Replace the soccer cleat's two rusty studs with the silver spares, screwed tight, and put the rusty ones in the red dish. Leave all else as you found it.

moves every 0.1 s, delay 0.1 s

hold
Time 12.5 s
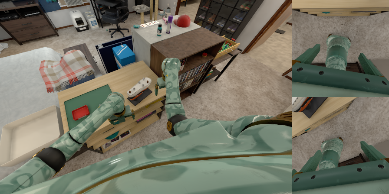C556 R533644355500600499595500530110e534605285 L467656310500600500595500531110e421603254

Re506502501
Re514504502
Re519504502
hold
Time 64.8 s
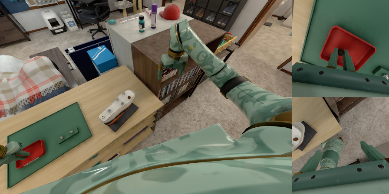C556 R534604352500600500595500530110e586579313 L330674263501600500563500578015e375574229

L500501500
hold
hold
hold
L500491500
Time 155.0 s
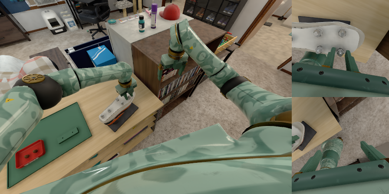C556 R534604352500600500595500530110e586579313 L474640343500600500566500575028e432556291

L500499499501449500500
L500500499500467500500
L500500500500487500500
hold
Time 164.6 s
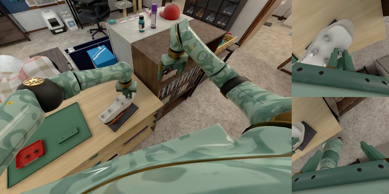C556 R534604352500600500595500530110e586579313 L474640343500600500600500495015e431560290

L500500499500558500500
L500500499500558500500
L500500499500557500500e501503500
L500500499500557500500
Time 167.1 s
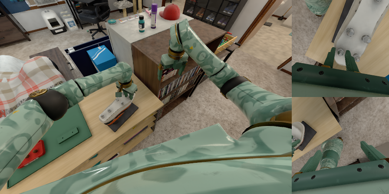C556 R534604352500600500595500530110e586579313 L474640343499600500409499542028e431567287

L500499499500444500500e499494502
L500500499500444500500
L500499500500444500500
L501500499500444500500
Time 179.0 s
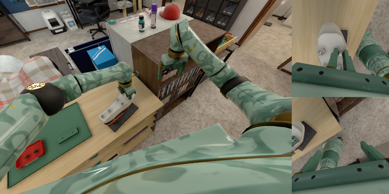C556 R534604352500600500595500530110e586579313 L474640342500600500555500416015e431563289

L500499499500556500500
L499499499500555500500e501502501
L499499499500555500500
L499499499500555500500
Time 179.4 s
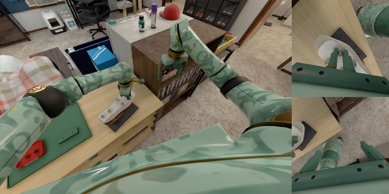C556 R534604352500600500595500530110e586579313 L474640342500600500477500403015e431565288

L499499500500556500500
L500499500500556500500
L500499500500556500500e501501500
L500499500500555500500
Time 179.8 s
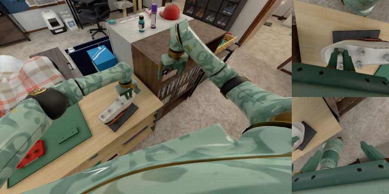C556 R534604352500600500595500530110e586579313 L474640343500600500414500449015e431567288

L500499500500553500500
L500499500500542500500
L500499500500530500500
L500499500500523500500
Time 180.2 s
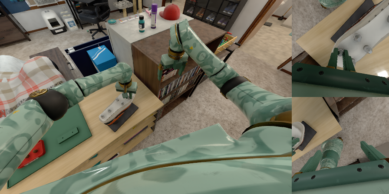C556 R534604352500600500595500530110e586579313 L474640342500600500401500514015e431567287

L500499500500521500500
L500499500500521500500
L500499500500521500500
L500499500500516500500
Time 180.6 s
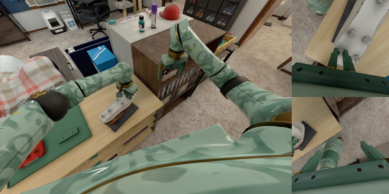C556 R534604352500600500595500530110e586579313 L474640343500600500411500546015e431568287

L500500500500500500500
hold
hold
hold
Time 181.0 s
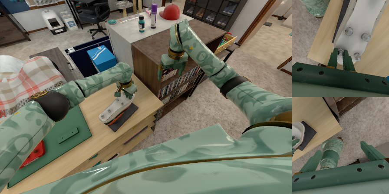C556 R534604352500600500595500530110e586579313 L474640343500600500417500556015e431568287

hold
L500500499500500500513
hold
hold
hold
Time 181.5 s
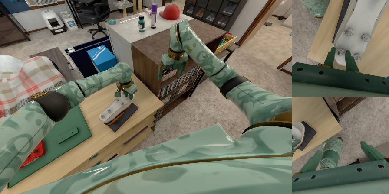C556 R534604352500600500595500530110e586579313 L474640343500600500417500555028e431568287

L500499500
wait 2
L500498499
L500492499
L500483499
L499473498
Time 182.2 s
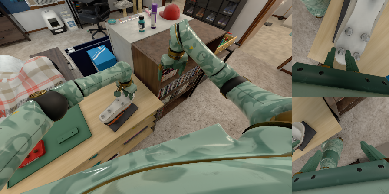C556 R534604352500600500595500530110e586579313 L474639342500600500417500555028e431568287

L498466495
L495461489
L494461482500500500540
L492467479500500500540
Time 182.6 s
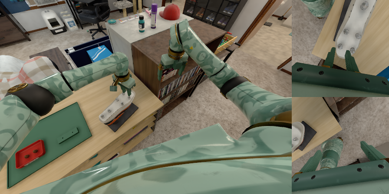C556 R534604352500600500595500530110e586579312 L473624339500600501417500555028e424562288

L493474479499500500540
L494481482499500500540
L496487487499500501533
L498494493
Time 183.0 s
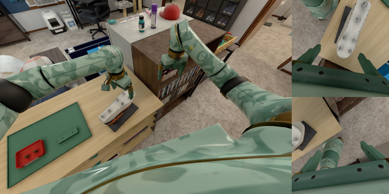C556 R534604352500600500595500530110e586579313 L470614332500600501417500555110e414555286

hold
L500499499
L500499499
hold
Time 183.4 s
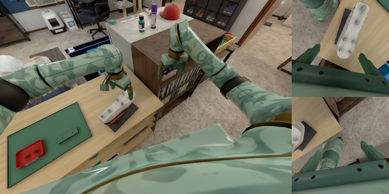C556 R534604352500600500595500530110e586579313 L470612331500600501417499555110e413554286

hold
hold
hold
hold
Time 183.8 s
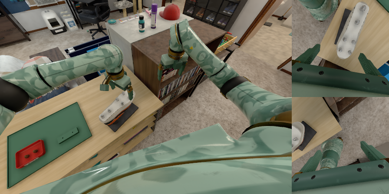C556 R534604352500600500595500530110e586579313 L470612331500600500417499555110e413554286

hold
hold
hold
hold
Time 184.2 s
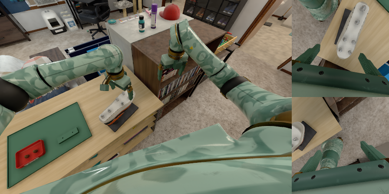C556 R534604352500600500595500530110e586579313 L470612331500600500417499555110e413554286

done
